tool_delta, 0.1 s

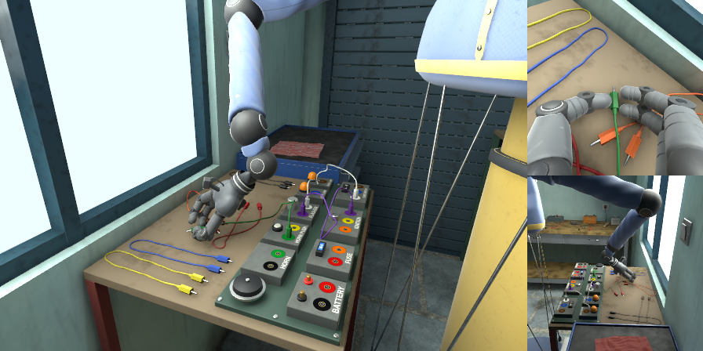R -183 440 745, -69 72 7, -16 -24 96, 12, tips 0 -17 159, 15 16 160, -15 18 160. Base. Camera 453, 0 36 93, 100 -1 0

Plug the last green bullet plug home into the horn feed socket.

R499499501500500500493t500503500i500495501m500495501 B500500500
